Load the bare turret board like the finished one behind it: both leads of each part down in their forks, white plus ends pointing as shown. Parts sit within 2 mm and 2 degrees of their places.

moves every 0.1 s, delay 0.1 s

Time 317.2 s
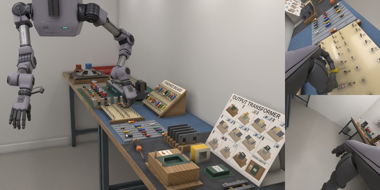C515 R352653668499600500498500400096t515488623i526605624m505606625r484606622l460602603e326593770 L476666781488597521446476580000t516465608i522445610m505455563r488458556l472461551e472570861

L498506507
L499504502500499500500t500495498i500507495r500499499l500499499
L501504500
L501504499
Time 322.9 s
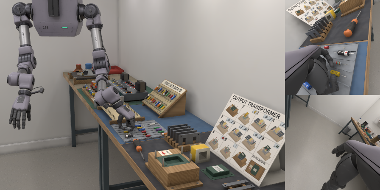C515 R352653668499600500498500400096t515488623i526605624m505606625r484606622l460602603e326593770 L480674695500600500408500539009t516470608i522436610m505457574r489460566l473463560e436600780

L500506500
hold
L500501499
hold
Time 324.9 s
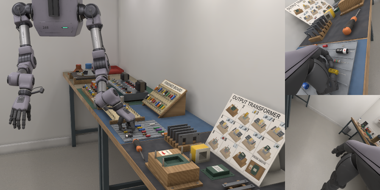C515 R352653668499600500498500400096t515488623i526605624m505606625r484606622l460602603e326593770 L480676695500600500408500540004t516468608i522439609m505457574r489460566l473463560e436599779

Lt500503500i500500501
Lt500500499i500502499l500500499
Lt501497498i500503498m500500497r500500497l500500498
Lt501493497i500506497l500500497
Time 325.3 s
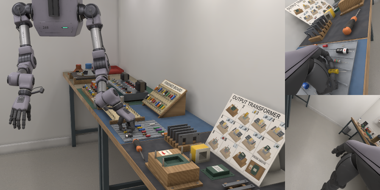C515 R352653668499600500498500400096t515488623i526605624m505606625r484606622l460602603e326593770 L480676695500600500408500540003t515467608i522442609m505457574r489460566l473463560e436599779

L500498500m500500497r500500497
L500495500t500495499i499505498m500500497r500500497l500500498
L500490500m500500497l500500498
L500485499i499506498m500500497r500500497l500500498
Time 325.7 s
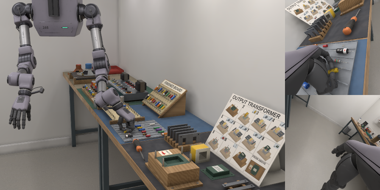C515 R352653668499600500498500400096t515488623i526605624m505606625r484606622l460602603e326593770 L480676695500600500408500540000t516465607i522444609m505457570r489460562l473463557e436600779

L500481501t501495498m500500497r500499497l500500498
L499478505500501500500i500507497m500500497l500499498
L496479514501502501500t501494498m500500497r500499497l500499498
L493486525502504501500
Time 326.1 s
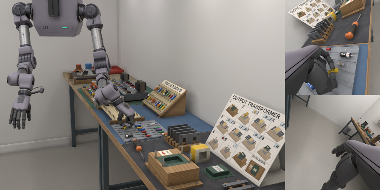C515 R352653668499600500498500400096t515488623i526605624m505606625r484606622l460602603e326593769 L480668695500600499408500540000t515465608i522444609m505457566r488459558l473462554e437601783

L489494534503506502500m500499498r500499498l500499498
L487498540504507502500
L486499545504507502500
L485500549504508503500
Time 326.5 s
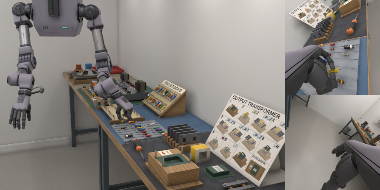C515 R352653668499600500498500400096t515488623i526605624m505606625r484606622l460602603e326593769 L476664708498600503412497547000t515464608i522444610m505456563r488458556l473461552e439605799

L484501551504508503500m500499499r500499500l500499499
L484501552504509503500
L483501551504508504500
L483500552504508504500
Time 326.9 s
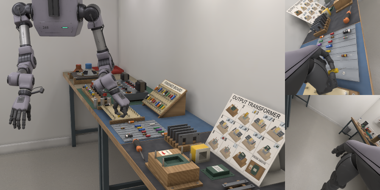C515 R352653668499600500498500400096t515488623i526605624m505606625r484606622l460602603e326593769 L469664729495600509418491557000t515464608i522444610m505455563r488457556l472460551e440605820

L483500552504508504500
L484501551504509503500
L484501553504509504500
L483501552504508504500
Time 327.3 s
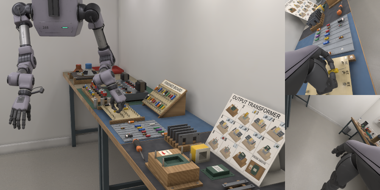C515 R352653668499600500498500400096t515488623i526605624m505606625r484606622l460602603e326593769 L461664751492599515426484565000t515464608i522444610m505455562r488457556l472460550e440600841

L484500552504508504500
L484500551504508504500
L485500550503508504500
L485501546503507504500
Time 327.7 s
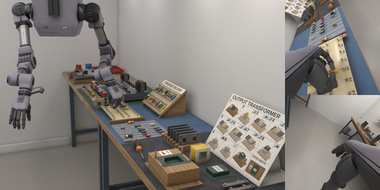C515 R351653668499600500498500400096t515488623i526605624m505606625r484606622l460602603e326593769 L454664772489597521435477573000t515464608i522444610m505455562r488457556l472460550e438591859

L487502538503506504500
L490503531502506504500
L493504523502505503500
L495506517
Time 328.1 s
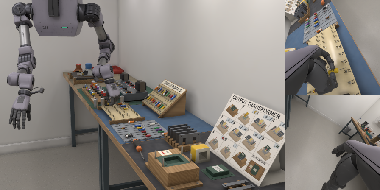C515 R351653668499600500498500400096t515488623i526605624m505606625r484606622l460602603e326593769 L448665789486596525444471577000t515464608i522444610m505455562r488457556l472460550e436581872

L497505509501501501500
L499503504
hold
hold
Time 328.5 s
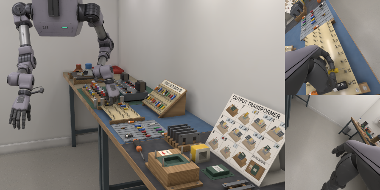C515 R351653668499600500498500400096t515488623i526605624m505606625r484606622l460602603e326593769 L447666794485595527446469579000t515464608i522444610m505455562r488457556l472460550e435579874

Li500507496
hold
hold
L500499499
hold
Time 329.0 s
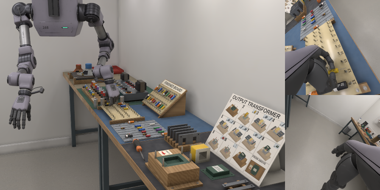C515 R352653668499600500498500400096t515488623i526605624m505606625r484606622l460602603e326593770 L447666794485595527446469578000t515465608i522444610m505455562r488457556l472460550e435579874

hold
hold
L499502502500499500500
L499503504500497499500
L498504506501495499500
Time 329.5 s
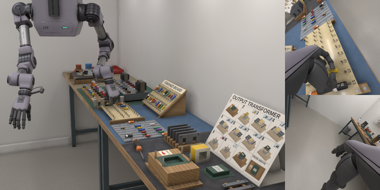C515 R352653668499600500498500400096t515488623i526605624m505606625r484606622l460602603e326593770 L447667794485595527446469578000t515465608i522444610m505455562r488457556l472460550e435579874

L499504505501496499500
L499504503500497499500
L500504501
L500504500
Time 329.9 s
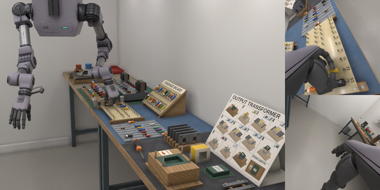C515 R352653668499600500498500400096t515488623i526605624m505606625r484606622l460602603e326593770 L446668796485595527441470575000t515465608i522444610m505455562r488457556l472460550e432579875

L500504500
L500504500
L500504500
L500503500
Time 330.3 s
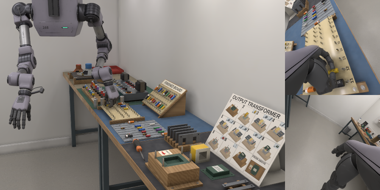C515 R352653668499600500498500400096t515488623i526605624m505606625r484606622l460602603e326593769 L446670796485595527441470575000t515465608i522445610m505455562r488457556l472460550e431580874

L500502500
hold
L500501500
hold
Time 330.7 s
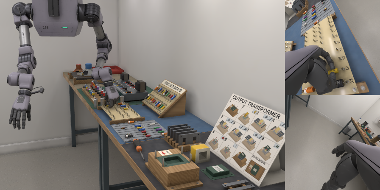C515 R352653668499600500498500400096t515488623i526605624m505606625r484606622l460602603e326593770 L446671796485595527441470575000t515465608i522445609m505455562r488457556l472460550e431580874

hold
Lt501495498i500505496
Lt500498500i500502499
Lt500501500i500499500
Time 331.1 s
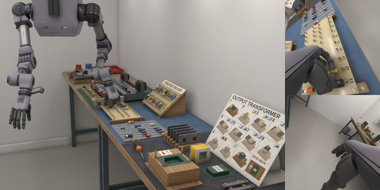C515 R352653668499600500498500400096t515488623i526605624m505606625r484606622l460602603e326593770 L446671796485595527441470575000t515465608i522445609m505455562r488457556l472460550e431580874

hold
Lt500501500i500498500
hold
Lt500503500i500495501
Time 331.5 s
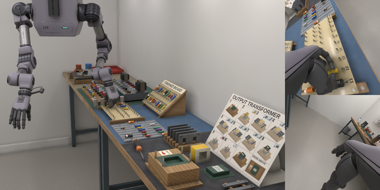C515 R352653668499600500498500400096t515488623i526605624m505606625r484606622l460602603e326593770 L446671796485595527441470575002t515467609i522444609m505455562r488457556l472460550e431580874

Lt500504500
Lt500503499i500494501
Lt500500499
L500500500i500495501
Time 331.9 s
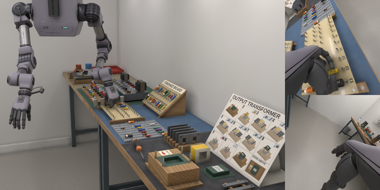C515 R352653668499600500498500400096t515488623i526605624m505606625r484606622l460602603e326593770 L446671796485595527441470575006t515470608i522442609m505455562r488457556l472460550e431580874

L500497500
L500492499i500496502
L501484498t500499501i500499501m500501502r500501502l500501501
L502480495i500501500m500501505r500501505l500501504
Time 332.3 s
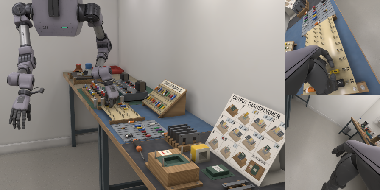C515 R352653668499600500498500400096t515488623i526605624m505606625r484606622l460602603e326593770 L446668796485595527441470575008t515469608i522437610m505455562r488457556l472460551e431580874

L507486483499501499500m500501506r500501505l501502506
L511494470497501499500m500500506r500501505l500501506
L515498459496501498500m500500506r500501505l500501505
L517499454495501498500m500500505r500501504
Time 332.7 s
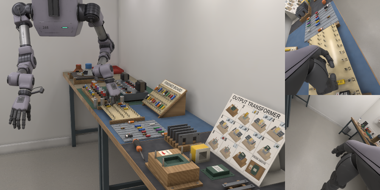C515 R352653668499600500498500400096t515488623i526605624m505606625r484606622l460602603e326593770 L450664787486596524441472576006t515468609i522438610m505456569r488458562l473462557e436581872

L518500450495501498500r500501503
L518500448495501497500m500500502
L519500447494501497500
L519500448494501497500
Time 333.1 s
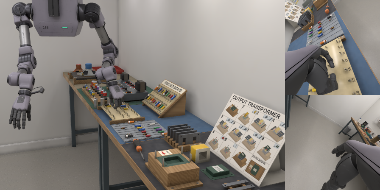C515 R352653668499600500498500400096t515488623i526605624m505606625r484606622l460602603e326593770 L458664766490598518442480579005t515468609i522438610m505456574r489460566l473462559e444590858

L520499448494501497500
L519499448495501497500
L518500449495501498500
L519500448494501497500
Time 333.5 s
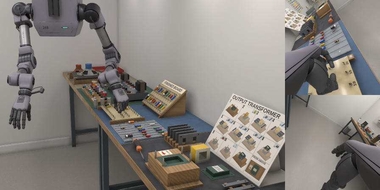C515 R352653668499600500498500400096t515488623i526605624m505606625r484606622l460602603e326593770 L466664744494599511442488581005t515468609i522438610m505456574r489460566l473462559e449597842

L519500448494501497500
L518500450495501497500
L515502458496501498500
L512505466496501498500
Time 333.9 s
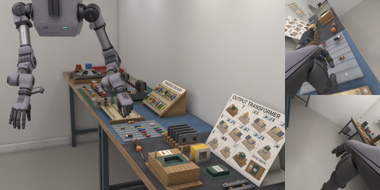C515 R352653668499600500498500400096t515488623i526605624m505606625r484606622l460602603e326593770 L474664723497600504443496582005t515468609i522438610m505456574r489460566l473462559e451601824

L509507476497501498500
L505508486498500498500
L502505493
L500502498499500500500
